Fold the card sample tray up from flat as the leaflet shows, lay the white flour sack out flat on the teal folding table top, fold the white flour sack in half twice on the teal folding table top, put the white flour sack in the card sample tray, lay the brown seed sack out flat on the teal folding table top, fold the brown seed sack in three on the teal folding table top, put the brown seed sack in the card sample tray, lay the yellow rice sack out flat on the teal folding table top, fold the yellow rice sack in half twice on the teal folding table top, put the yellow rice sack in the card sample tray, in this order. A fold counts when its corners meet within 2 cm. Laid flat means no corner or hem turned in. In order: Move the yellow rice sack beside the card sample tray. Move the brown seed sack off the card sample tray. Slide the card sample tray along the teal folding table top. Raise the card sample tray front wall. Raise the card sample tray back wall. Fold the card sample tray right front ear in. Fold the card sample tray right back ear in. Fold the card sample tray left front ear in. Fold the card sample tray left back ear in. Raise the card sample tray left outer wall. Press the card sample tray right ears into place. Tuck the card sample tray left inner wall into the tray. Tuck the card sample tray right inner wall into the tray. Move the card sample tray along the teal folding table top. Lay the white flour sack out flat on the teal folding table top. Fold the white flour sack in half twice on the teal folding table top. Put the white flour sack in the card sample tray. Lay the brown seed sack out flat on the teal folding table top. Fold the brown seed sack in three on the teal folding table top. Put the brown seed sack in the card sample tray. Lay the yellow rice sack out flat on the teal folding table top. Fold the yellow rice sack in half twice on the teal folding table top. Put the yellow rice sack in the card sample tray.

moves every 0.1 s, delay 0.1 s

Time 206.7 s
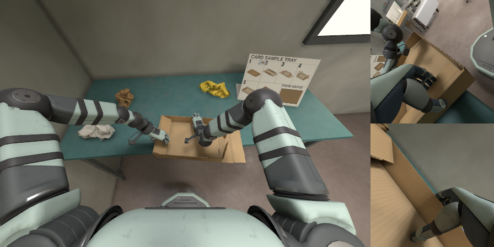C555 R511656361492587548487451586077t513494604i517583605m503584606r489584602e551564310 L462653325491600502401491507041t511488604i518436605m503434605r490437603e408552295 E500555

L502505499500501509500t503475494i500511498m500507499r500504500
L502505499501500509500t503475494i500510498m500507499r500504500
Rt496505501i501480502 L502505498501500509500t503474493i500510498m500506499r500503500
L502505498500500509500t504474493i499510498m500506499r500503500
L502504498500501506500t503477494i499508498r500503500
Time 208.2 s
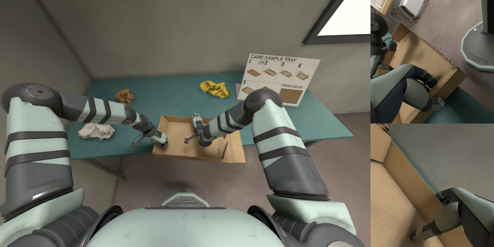C555 R511656361491587548488451587077t513495605i518586605m503584606r489584602e551564310 L461658323478598502403478507030t511485604i517443605m503442604r490443602e412552298 E500555

L500510499499500495500m500498500r500498500
Ri500476503 L500509499500500496500t501498499i500499500
L500506499
Ri501475502
L500503500499500500500m500497501
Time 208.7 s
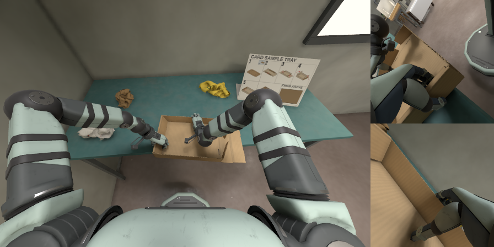C555 R511657361492587548487451586077t513495605i517586605m503584606r489584602e551564310 L461661323485599502401485507032t511485604i518440605m503441603r490441603e409556298 E500555

Lt500497500
Lm500496502
Rt495507501 Lt502492499i500502500m500497502r500503500
Rt495507500 Lt503476494i500512498m500503501
Lt505462485i499520494m500508499
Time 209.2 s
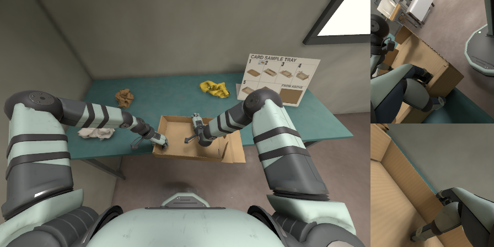C555 R511656361491587548488451587076t513494604i518583605m503584606r489584602e551564310 L460661323486599502401486507030t512483604i518441605m503442603r490442603e409556298 E500555

Lt505460481i499522492m500509498
Rt495508501 Lt506459480i499522491m500512497
Li500522491m501512496r500504500
hold
Rt495509501i500478502 L503501499t506460479
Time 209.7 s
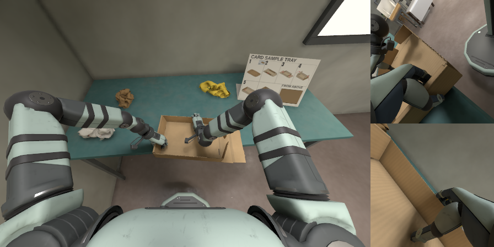C555 R511657361492587548488451587077t513494604i518583605m503584606r489584602e552564310 L460662323485599502401485507021t512479604i517446604m503445603r490445603e409556297 E500555

L503501499
L503501499500500497500
L504500500500500494500
L504499500499500493500t505466481i499517492
Rt496510502 L504499501499501493500t505467482
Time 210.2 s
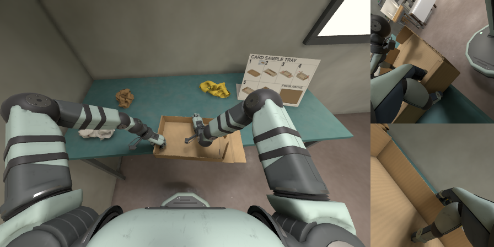C555 R512657361492587548488452587077t512494604i517583605m503584606r489584602e552564310 L459662322490599501401490506011t513472602i518450603m504449602r490447603e407557297 E500555

Rt497510502 L505499501500501493500t504469483
Ri502479503 L505499501500500493500t504471484
L505499501499500493500
L505498501499501493500t503472485i498515493
Rt497511502 L505498501500501493500
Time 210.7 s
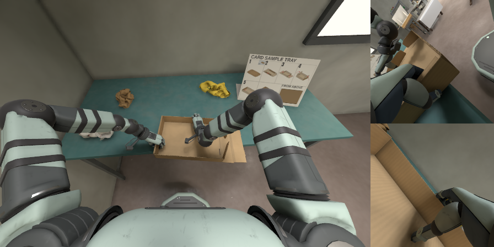C555 R512657361492587548488451587077t512494604i517585605m503584606r489584602e552564310 L458662322501600500400501506006t513469601i519451603m504451602r490447603e403560294 E500555

Rt498511501 L505498501500501492500t504469483i499520491m500510496r500502500
Ri501477502 L505498502500500492500r500505500
Ri501476502 L505498502500500493500
L504499502500500494500m500509496
L504498502500501494500i501519490
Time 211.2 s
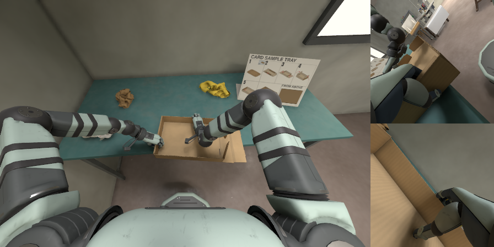C555 R512657361492587549488450586069t511501605i518583605m503584606r489584602e551564310 L458662322512599499401512506003t513468601i516453604m504452602r490451603e399564292 E500555

Rt500501500 L504498502500501494500m500510495r500506497
Rt501498500 L504498502500500494500
Rt501496500 L504498502500500494500
Rt502495500 L503497502501500495500
Rt502494499 L503497502501500495500
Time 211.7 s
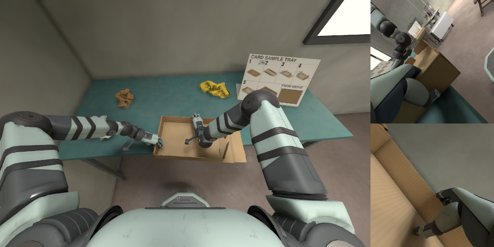C555 R512657361492586551487448585067t511504605i518583605m503584606r489584602e550565310 L458662322521598498403521507003t513468601i516453604m504452603r489452602e397567290 E500555

Rt503493499 L503498502500500495500
Rt503492499i500479502 L503497502500500496500
L502497502501500496500t503470483i500520489m500511494r501506498
Rt504491499 L502497502501499496500
L502497502500499496500
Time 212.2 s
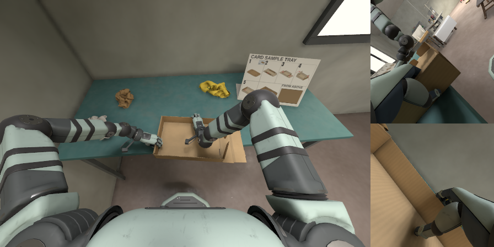C555 R512657361492586551487448585067t511503605i519583605m503584606r489584602e550564310 L458662322527596498404527507003t513468601i517452604m505452603r489452603e395569289 E500555

Rt505490499i499480502 Lt502471484m499512493r501504498
L502497502501500498500
Rt505489499
Lm502511493r501506497
Rt506488498
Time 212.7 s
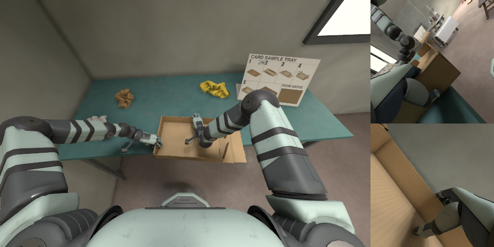C555 R511657361492586551487448585067t511503606i518582605m503584606r489584602e550564310 L457662322529596498404529506003t513468601i517452604m502452603r489451603e395570289 E500555

Rt506487498i499481503 L503498502501500500500
Rt506486497 L503498502501500502500
Rt506485497 L503498502501500503500
Rt507484496i500480502 L503499502501500503500m499512492r501507497
Rt506484496 L503499502501500504500
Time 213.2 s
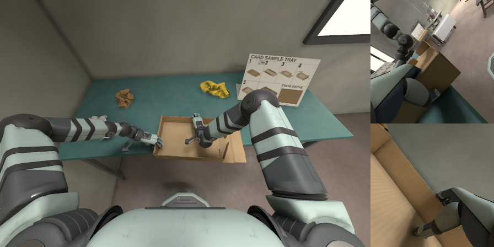C555 R512657361492585551487448584069t512502605i517584606m503584606r489584602e550564310 L458662322524597498403524507003t513468601i517452604m505452603r490452602e396568289 E500555

Rt506483496 L503499502501500504500
Rt506483496 L503499502501499504500
Ri500483502 L503499502501499504500
Rt505482496i500484502 L503500502501500504500
Ri500485501 L503500502501500504500t501471484
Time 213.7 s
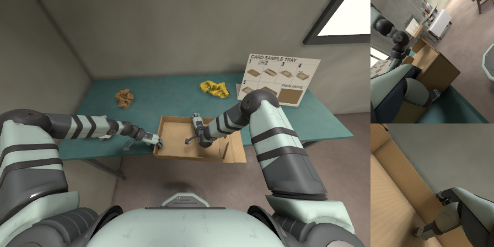C555 R512657361492585551486448584069t512501605i518581606m503584606r489584602e550564310 L458662322516599499402516507003t513468602i517453604m504452602r490452602e397565291 E500555

Rt504482495 L502500502501500504500
Rt504481495 L502500502501500504500
Ri500487502
Rt503480495i500488502
Ri500488502
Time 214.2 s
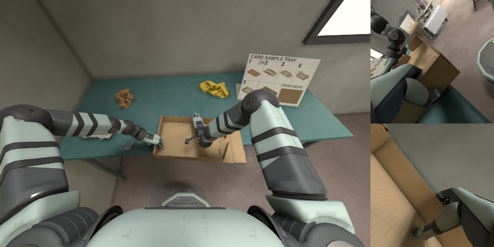C555 R511657361492586551487448585068t511502605i518582606m503584606r489584602e550564310 L458662322510600499401510507003t513468602i517453604m504452602r490452602e399563292 E500555

Rt503479494i500488502
L502500502500499501500
Ri500488502 L502500502500499503500
Rt503478494 L502501502501500505500
L502501502501500506500
Rt503477493i500488501 L502501501501500506500e505497503
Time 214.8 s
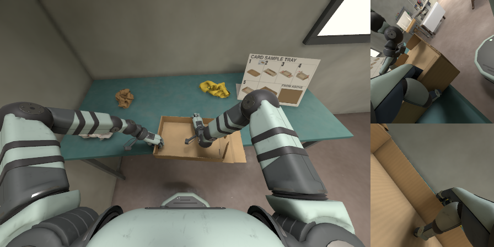C555 R511657361492586551487448584069t511502605i518583606m503584606r489584602e550564310 L458662322505600500400505507003t513468602i517453604m504453602r490453602e401561293 E500555

L502501502501499506500
L502501502501499505500t500470484i499518490m500511494
Rt503476493i500491502 L502501502501500504500
Ri500492502
Ri500492502
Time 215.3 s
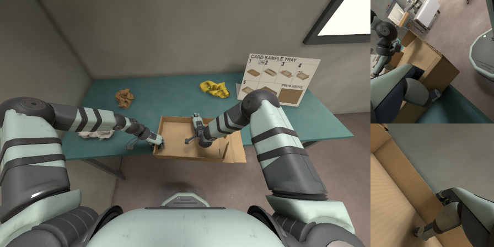C555 R511657361492586551487448585068t511502605i517582606m503584606r489584602e550564310 L458661322496600500400496507003t512469602i518454603m503453601r490453602e403559295 E500555

hold
Rt503475492 Lt500476488i499513494m501507496r500504498
Ri501491502 L501499502t499491497i500505498m500503499r500501499
Rt503477492 L501497502t500501500i500499500m499500500r500499500
Rt503478493 L501496502m499500500
Rt504479494 L501495501m500499500r500499500
Rt502480494i500490501 L501494500t499500500i500499500
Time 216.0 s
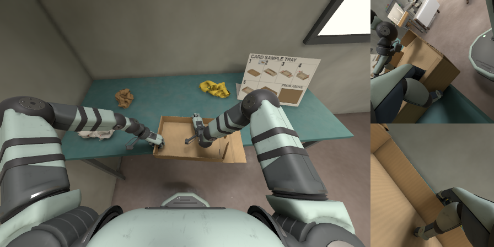C555 R511657361492586551487448585069t511502605i518584606m503584606r489584602e550564310 L458661322495600500400495507007t513471603i518452604m503452602r490452602e403558294 E500555

Rt503481495 L501494500t499502499i500498499m500498499r500497500
Rt502482495 L501494500t500508500i500492500m500492500r500491500
Rt503481495 L501493500500499500500t500513501i500487501m500487502r500490500
Rt501481495 L501486500500495502500t500513502i500486502m500486503r500487500
L501478500500491503500t500508501i500491501r500490500
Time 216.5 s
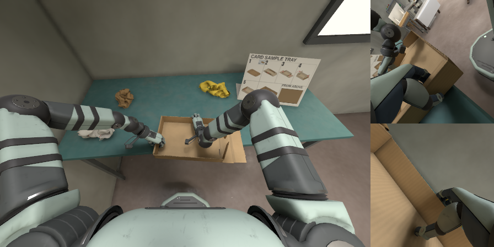C555 R511657361492586551486449585067t511503604i518583605m503584606r489584602e550564310 L458658322496600501400496506023t512479603i518444604m503444603r490444602e403556293 E500555

Rt504480495i500492502 L501474499499489504500
L501474499499488505500
Rt503480495 L501474500500488505500
Rt500481495 L501476500500490504500
Rt504480495 L501485500499494503500
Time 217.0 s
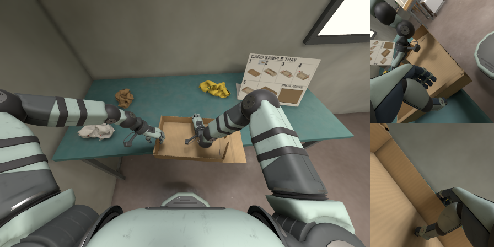C555 R511657361492586551487448585068t511503604i518584605m503584606r489584602e550564310 L458644322488599499402488486040t512487604i518435605m503435605r490434602e401545288 E500555

Rt503480495
Rt500481495
Ri500490503
Rt504480496i500489503
hold
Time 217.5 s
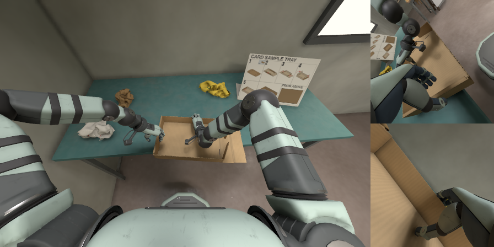C555 R511657361492586551487448585069t510503604i517587605m503584606r489584602e550564310 L458640322486599497403485481040t512487604i518435605m503435605r490434602e401542286 E500555

L502500502501493500500
Rt504481495i501486503 L502500507501482499500e495506499
Ri501486502 L502500511500475499500e494507499
L501500512500472499500
L502499511501472499500
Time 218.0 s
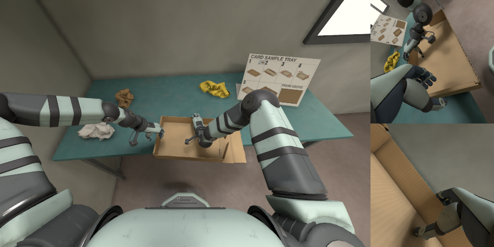C555 R511657361492586551487448585069t511502605i518584606m503584606r489584602e550564310 L458641326488599494412486455040t512487604i518435605m503435605r490434602e400544286 E500555

L502499511501472499500
Rt502482495 L502500511501472499500
Rt503481495 L501501511500472499500
Ri500490501 L502503508500478499500
L502507505501487500500
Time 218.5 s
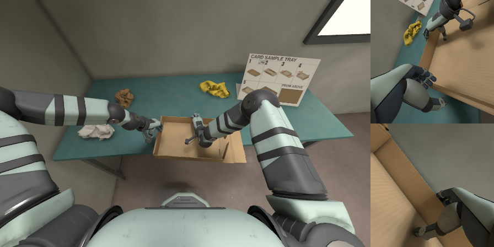C555 R511657361492586551487449585068t511502604i518582605m503584606r489584602e550564310 L459641332494599490447488416040t512487604i518435605m503435605r490434602e402544288 E500555

L501511502500495500500
Rt502481495 L500513501
Rt503481495i500492502 L500513500
L501513500
Rt502481495i500492502 L500512498500500500500
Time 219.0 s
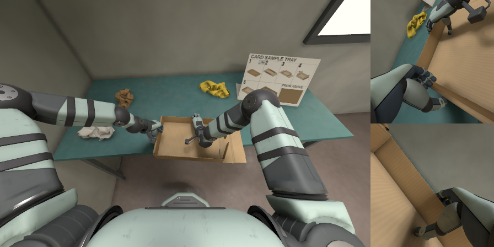C555 R511657361492586550487449585068t511502604i518583605m503584606r489584602e550564310 L459646333495599491453489412039t512487604i518435605m503437604r490434602e405547291 E500555

Rt503481495 L499510497m500496503
Lm501494504
Lm501493504
Rt502481495i499490502 Lm501492505
Rt499481495 Lm501491505r499499501
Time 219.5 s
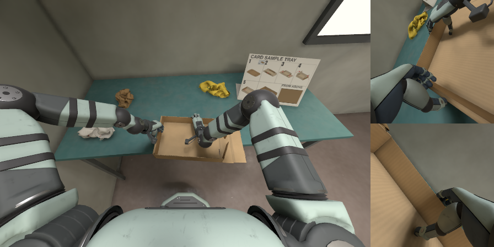C555 R511657361492586551486449585068t511503604i518584605m503584606r489584602e549565310 L459647334495600493453491412038t512487604i518435605m503439602r490435602e405548293 E500555

Lm500489506
Rt504481495 Lm500488506
Rt500481495 Lm500487506
Rt504481495 Lm500486505
Ri501489502 Lm500485505
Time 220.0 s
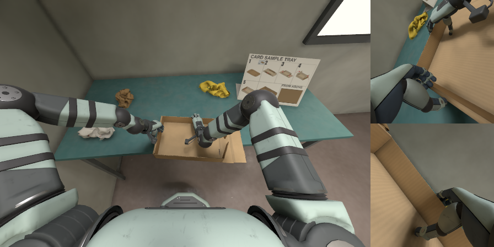C555 R511657361492586551487449585068t511503604i517584605m503584606r489584602e549565310 L459647334495600493453492412038t512487604i518435605m504439604r489434603e405548293 E500555

L498506496m500484505
L498493496m500483505e499495497
L499479498m500483504e497487492
L501469500m500493500r501500500e497482489
Rt503481496 L501469499m500508497
